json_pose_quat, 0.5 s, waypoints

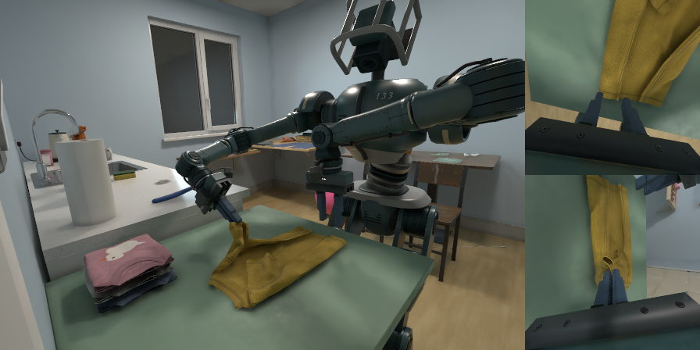R 538 -127 926, -14 75 -64, -13 63 77, 3. L 354 34 918, 0 6 -100, 1 -100 -6, 34. Base. Camera 897 369 1182, -66 -71 -23, -72 69 -5
{"right": {"position": [0.538, -0.127, 0.926], "rotation": [0.036, 0.089, -0.902, -0.422], "gripper": 0.003}, "left": {"position": [0.354, 0.034, 0.918], "rotation": [0.028, -1.000, -0.004, -0.001], "gripper": 0.034}, "base": [0.000, 0.000, 0.000]}

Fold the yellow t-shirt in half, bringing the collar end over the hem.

{"right": {"position": [0.541, -0.119, 0.935], "rotation": [0.042, 0.109, -0.916, -0.383], "gripper": 0.005}, "left": {"position": [0.387, 0.088, 0.931], "rotation": [-0.034, -0.999, -0.005, -0.001]}}
